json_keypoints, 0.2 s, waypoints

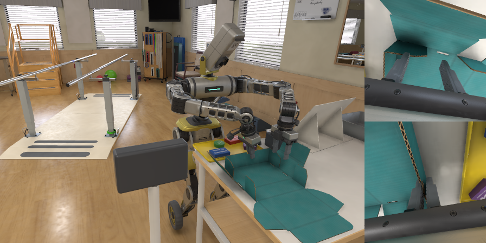R 500 6 853, 0 26 -97, -100 -3 -1, 7. L 573 106 881, -1 0 -100, 100 4 -1, 58. Base. Camera 1340 -657 1399, -88 33 -35, 35 94 1
{"right": {"points": [500.4, -25.4, 968.9, 513.3, 6.2, 853.1, 486.6, 5.4, 853.0]}, "left": {"points": [573.8, 106.4, 1001.4, 612.0, 107.6, 881.1, 533.9, 104.7, 881.6]}, "base": [0.0, 0.0, 0.000]}

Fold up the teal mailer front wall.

{"right": {"points": [501.8, -24.8, 942.4, 512.0, 6.9, 826.5, 488.8, 6.1, 826.6]}, "left": {"points": [573.4, 107.0, 995.1, 612.3, 108.5, 875.0, 534.3, 105.7, 875.1]}}
